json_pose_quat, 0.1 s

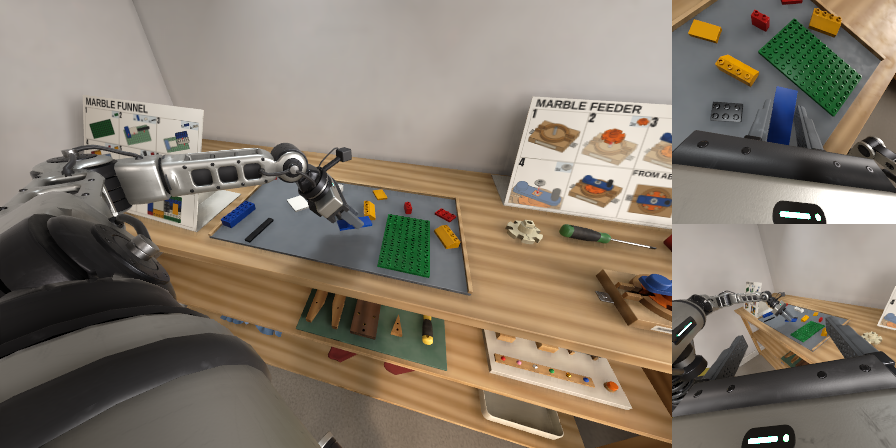R 370 -212 1134, 18 98 -10, 98 -18 1, 110. L 469 334 871, 55 -36 -76, -56 -83 0, 31. Base. Head 43 40. Camera 102 58 1238, 56 52 -64, 68 -74 0
{"right": {"position": [0.370, -0.212, 1.134], "rotation": [0.427, -0.565, -0.478, -0.519], "gripper": 0.110}, "left": {"position": [0.469, 0.334, 0.871], "rotation": [0.101, 0.896, -0.273, 0.335], "gripper": 0.031}, "base": [0.000, 0.000, 0.000], "head": [0.744, 0.701]}

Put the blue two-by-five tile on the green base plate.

{"left": {"position": [0.469, 0.268, 0.871], "rotation": [0.141, 0.856, -0.380, 0.320], "gripper": 0.021}, "head": [0.742, 0.700]}
